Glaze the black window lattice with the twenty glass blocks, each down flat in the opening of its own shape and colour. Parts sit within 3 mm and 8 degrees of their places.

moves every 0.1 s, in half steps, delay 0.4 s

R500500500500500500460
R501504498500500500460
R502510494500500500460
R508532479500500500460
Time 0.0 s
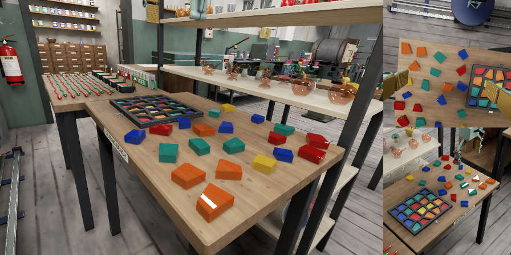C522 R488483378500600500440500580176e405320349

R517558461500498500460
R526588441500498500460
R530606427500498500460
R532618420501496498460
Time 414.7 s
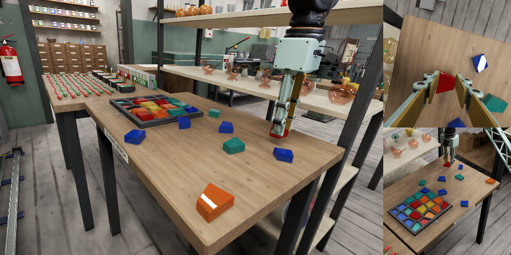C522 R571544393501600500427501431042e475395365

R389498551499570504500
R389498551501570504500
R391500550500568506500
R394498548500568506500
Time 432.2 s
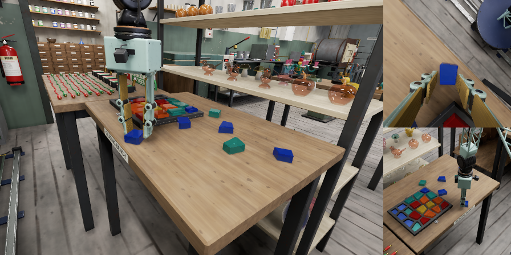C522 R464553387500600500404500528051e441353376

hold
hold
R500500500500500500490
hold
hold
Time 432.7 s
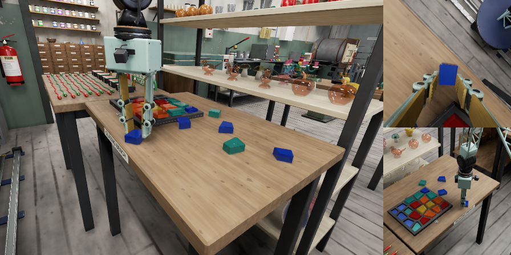C522 R464553387500600500404500528042e441353376

R500480500
R499458502
R498448506500504500500
R502456517500512500500
R505470545499528502500
R507480574500546500500
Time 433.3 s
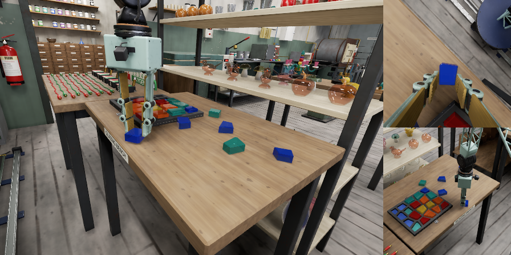C522 R464549387500600500404500528042e438350375

R509492596500558500500
R507498603500562500500
R509500606502564499500
R508500608504566499500
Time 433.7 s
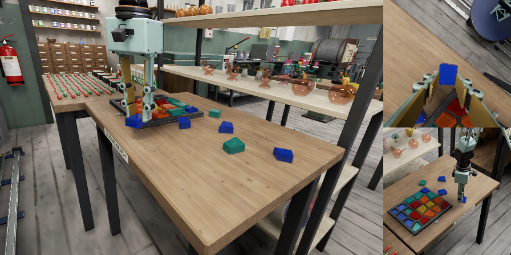C522 R465541396500600500412500547042e431345378

R506500607504568499500
R508502608504568499500
R508500608505566497500
R508500610505568497500
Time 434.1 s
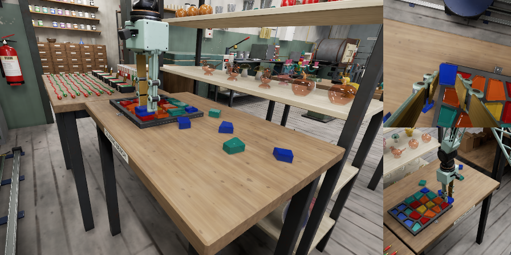C522 R467541418500600498443502582042e427349392

R508500610504570499500
R509500612504570499500
R509502612504568499500
R509502612505568497500
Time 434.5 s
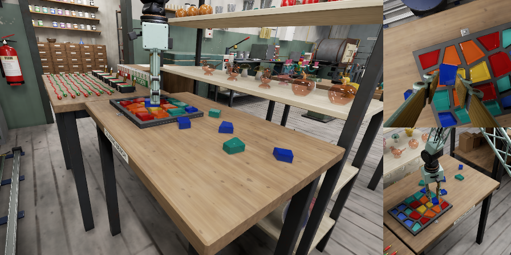C522 R468541442500600498491502600042e424355404

R508506608505568497500
R508508608505568497500
R509516591504558499500
R506522570504544499500
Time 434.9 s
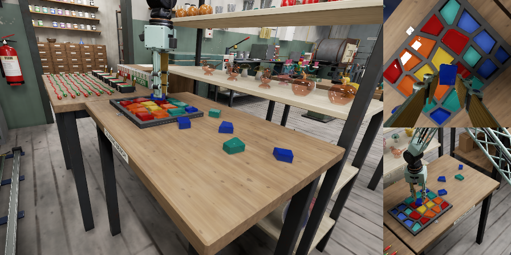C522 R471541469500600498547502588042e421363416

R506522541507526498500
R503520519507512498500
R500512506504504499500
R500506500502502501500
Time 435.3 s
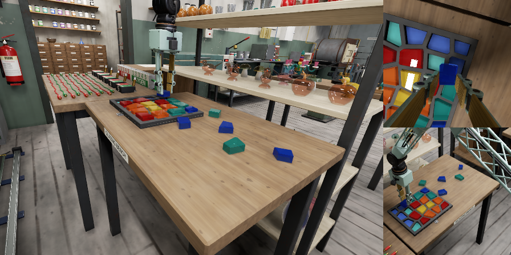C522 R472544485499600497576502565042e421373427

hold
hold
R500508500
R502518501
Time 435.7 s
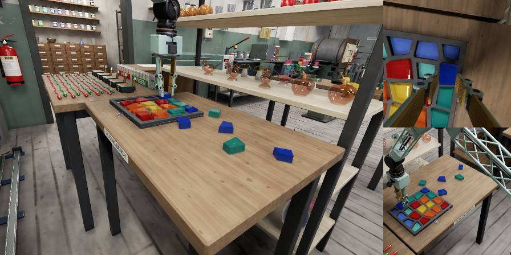C522 R472547488500600500580500561042e421375428

R502520501
R501514498
R499506498
hold
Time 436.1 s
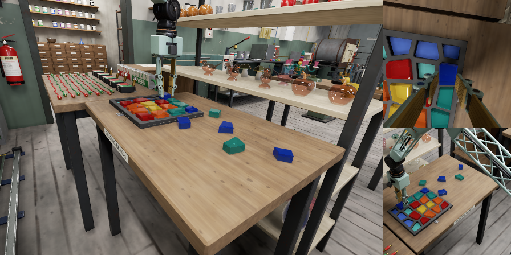C522 R473549488500600500579500561042e422376429

hold
hold
R500502500500500500510
R500502500500500500508
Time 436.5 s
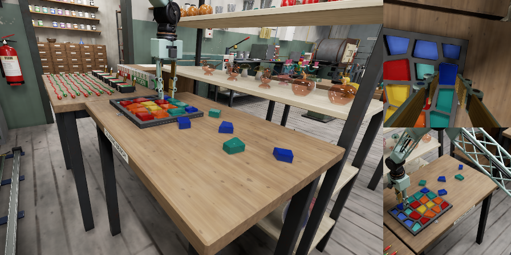C522 R473551488500600500579500561042e423377429

hold
hold
R500492500
R500476500
R502464499
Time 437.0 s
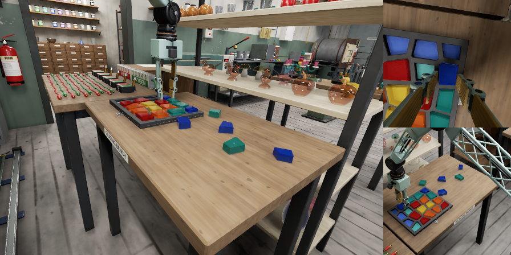C522 R473551488500600500579500561050e423377429

R509466496500498500500
R527474484500494500504
R550480468500488500500
R573488451500484500500
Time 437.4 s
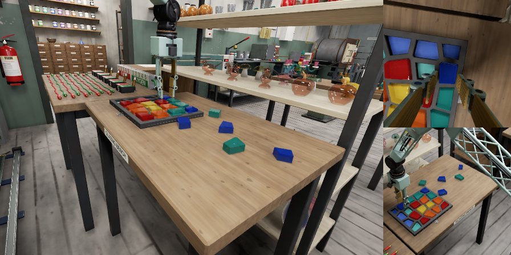C522 R473547488500600500579500561050e422374428

R593498440499480502500
R605502433500476500500
R610500430500474500500
R608500430499476498500
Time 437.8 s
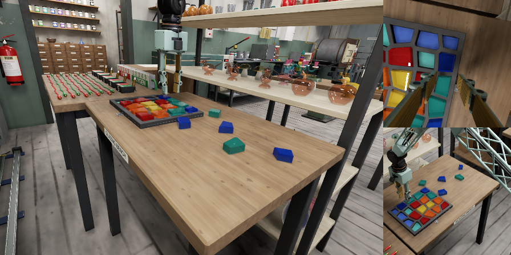C522 R483542481501600500574499567054e426372422

R608502430499476498500
R603504432499478498500
R595502439499480496500
R578504448499482496500
